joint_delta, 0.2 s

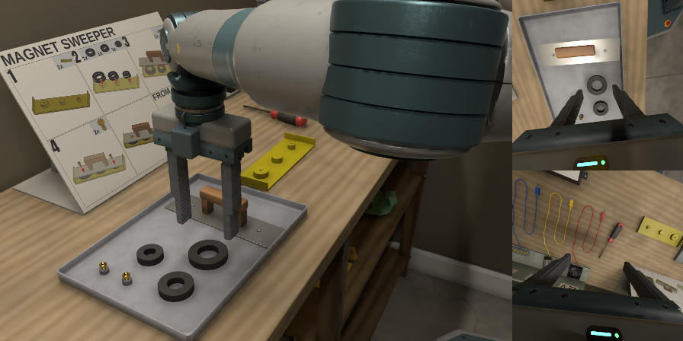R joints 115 35 -101 72 -72 100 -143, 694 -288 254, 0 0 -100, 0 100 0, 128. L joints 111 53 -114 103 101 -81 -54, 595 344 72, 0 1 -100, -98 18 1, 71. Torso joints 628. Camera 338 875 473, 28 -83 -48, -95 -32 0

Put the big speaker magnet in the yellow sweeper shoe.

R501500500499501501499500 L487501497503487516504500 T499
